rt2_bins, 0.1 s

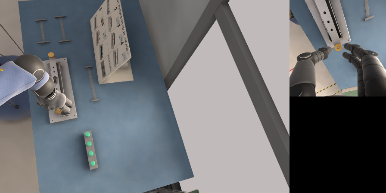R 625 -394 989, 0 0 -100, 100 -10 0, 33, tips 0 -28 176, 15 28 178, -15 27 178. Base. Camera 876 -682 2002, 13 36 -93, 99 6 16

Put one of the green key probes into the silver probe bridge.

0 133 125 133 124 122 133 200 128 128 128 128 128 128 128 128 128 128 128 128
